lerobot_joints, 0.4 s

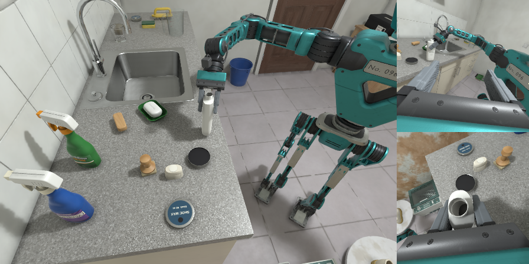R joints 95 92 -91 101 -71 52 -25, 482 -438 135, 64 34 -69, 47 -88 0, 41. L joints 46 29 -16 110 -56 79 -30, 372 61 286, -24 -97 -7, -96 23 12, 94. Torso joints 197. Camera 911 -161 587, -54 -39 -75, -60 80 1
{"right_j1.pos": 95.5, "right_j2.pos": 92.4, "right_j3.pos": -90.7, "right_j4.pos": 100.6, "right_j5.pos": -71.4, "right_j6.pos": 51.8, "right_j7.pos": -25.4, "right_grip.pos": 43, "left_j1.pos": 45.9, "left_j2.pos": 29.1, "left_j3.pos": -15.8, "left_j4.pos": 109.7, "left_j5.pos": -56.1, "left_j6.pos": 78.6, "left_j7.pos": -30.2, "left_grip.pos": 100, "t1.pos": 197.1}

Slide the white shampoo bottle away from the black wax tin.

{"right_j1.pos": 95.2, "right_j2.pos": 98.2, "right_j3.pos": -90.0, "right_j4.pos": 103.4, "right_j5.pos": -79.6, "right_j6.pos": 50.1, "right_j7.pos": -13.8, "right_grip.pos": 41, "left_j1.pos": 46.4, "left_j2.pos": 29.0, "left_j3.pos": -15.8, "left_j4.pos": 109.5, "left_j5.pos": -56.1, "left_j6.pos": 78.6, "left_j7.pos": -29.8, "left_grip.pos": 100, "t1.pos": 193.9}
